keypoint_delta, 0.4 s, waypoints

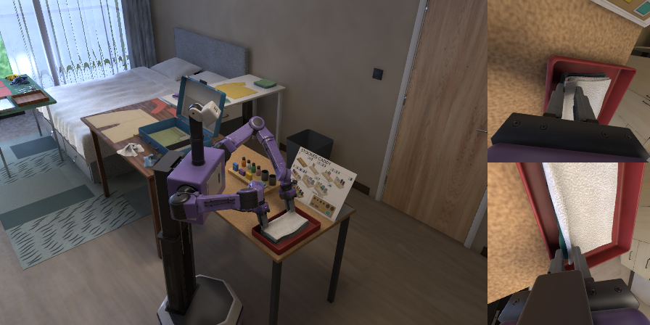R 117 1329 1586, 22 94 -26, 61 -35 -72, 22. L 277 1327 1720, 22 94 -26, 61 -34 -71, 22. Base. Camera 2207, 0 51 86, 100 -1 0

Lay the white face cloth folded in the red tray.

R497488503499500499499500500 L498488502500501502500501503
